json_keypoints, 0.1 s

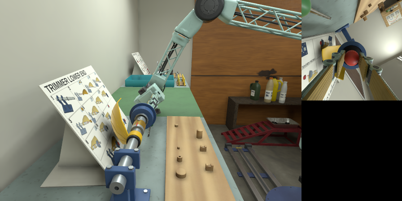R 915 263 113, 1 100 2, -79 -1 62, 40. Base. Camera 833 904 347, 9 -96 -28, -100 -9 -1
{"arm": {"points": [914.0, 143.5, 110.5, 938.5, 263.6, 94.1, 891.0, 263.2, 131.2]}, "base": [0.0, 0.0, 0.000]}

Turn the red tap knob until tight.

{"arm": {"points": [914.6, 144.9, 110.1, 928.7, 265.2, 91.3, 901.3, 264.4, 134.1]}, "base": [0.0, 0.1, 0.000]}
